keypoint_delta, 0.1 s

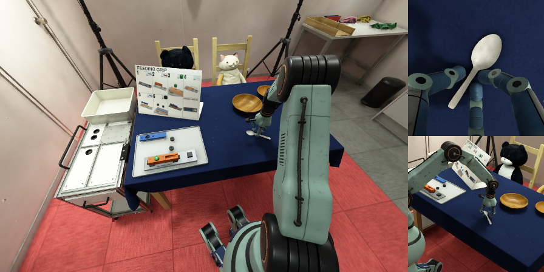R 320 657 561, 0 100 0, 36 0 93, 16, tips 0 -24 147, 10 6 147, -10 6 146. Camera 678, 0 78 63, 100 0 0

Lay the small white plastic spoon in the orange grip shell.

R501502502500500500500500500t500500500i500500500m500500500
